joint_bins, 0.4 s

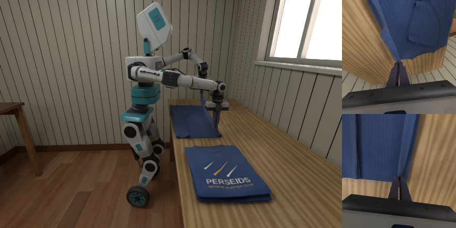R joints 88 38 -101 72 -88 78 -67, 562 -269 59, 1 0 -100, 98 19 1, 5. L joints 112 21 -117 93 -82 97 -26, 473 210 172, 1 48 -87, -100 3 0, 5. Torso joints 362. Base. Camera 444 -1268 507, -15 92 -35, 99 16 0

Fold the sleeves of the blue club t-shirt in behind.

129 130 128 131 128 128 130 13 129 129 128 130 128 128 130 13 128 109 128 126
